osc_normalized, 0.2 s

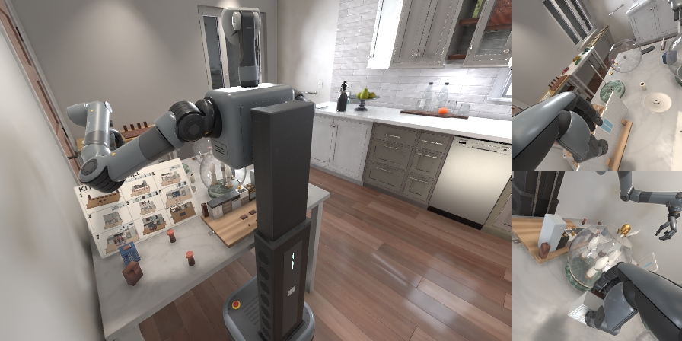R 472 -254 1049, 1 -1 -100, -23 97 -1, 27, tips 17 24 123, 26 71 125, 6 63 123, -14 43 56. L 566 392 1188, 1 0 -100, -82 57 -1, 25, tips 17 -25 124, 25 -67 125, 6 -67 125, -13 -40 67. Base. Camera -561 463 1524, 71 -54 -45, -63 -78 -5

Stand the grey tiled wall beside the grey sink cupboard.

[-0.009, 0.022, 0.010, 0.000, 0.000, 0.000, 0.75, 0.000, 0.000, 0.000, 0.000, 0.000, 0.000, 0.000, 0.000, 0.000, 0.000, 0.000, 0.000, 0.167, 0.019, -0.035, 0.003, -0.001, 0.217, 0.59, 0.000, 0.001, 0.000, -0.002, 0.005, 0.000, 0.000, 0.005, 0.000, 0.000, 0.000, 0.006, 0.000, 0.000, 0.000]
